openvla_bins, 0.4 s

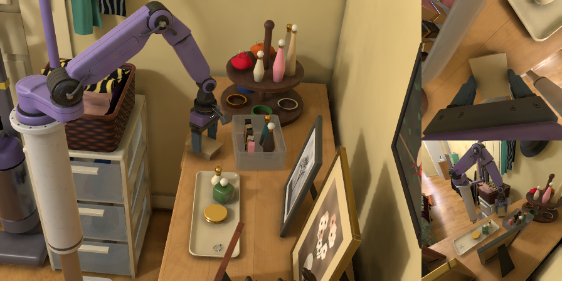R -20 5 1690, -3 80 60, -59 48 -66, 69. Camera 1062, 2 -80 -60

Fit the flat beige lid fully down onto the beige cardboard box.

128 128 129 128 128 128 214
